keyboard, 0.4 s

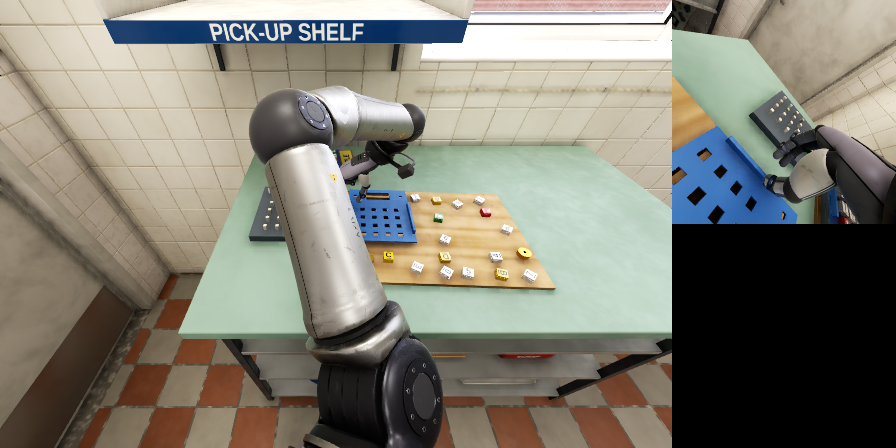R 36 391 481, 0 100 0, -100 0 4, 20, tips 12 23 104, 20 55 105, 5 56 106, -8 34 55. Base. Head -67 45. Camera 463, 0 70 71, 100 0 0

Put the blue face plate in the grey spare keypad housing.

> a1 f27
